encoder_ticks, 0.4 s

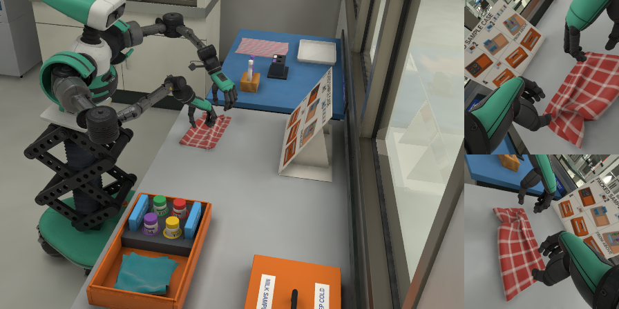R joints 93 50 -80 117 66 -64 33, 514 -64 79, 2 -1 -100, 80 60 1, 38, tips 15 20 124, 21 73 125, 4 73 125, -13 74 122, -27 76 110. L joints 107 50 -95 106 76 -54 29, 566 101 80, -1 0 -100, -84 54 0, 38, tips 15 -21 124, 21 -73 125, 4 -73 125, -13 -74 122, -27 -76 109. Torso joints 181. Base. Camera 852 -1653 1014, -11 83 -55, 99 16 4
3106,2612,1137,3376,2794,1325,2428,38,15,20,124,21,73,125,4,73,125,-13,74,122,-27,76,110,3262,2615,964,3254,2911,1431,2381,38,15,-21,124,21,-73,125,4,-73,125,-13,-74,122,-27,-76,109,181,0,0,2048

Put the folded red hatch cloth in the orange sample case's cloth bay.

3094,2571,1140,3369,2874,1362,2252,38,15,20,124,21,73,125,4,73,125,-13,74,122,-27,76,110,3226,2573,997,3187,3051,1457,2116,37,15,-21,124,21,-73,125,4,-73,125,-13,-74,122,-27,-76,109,181,0,0,2048
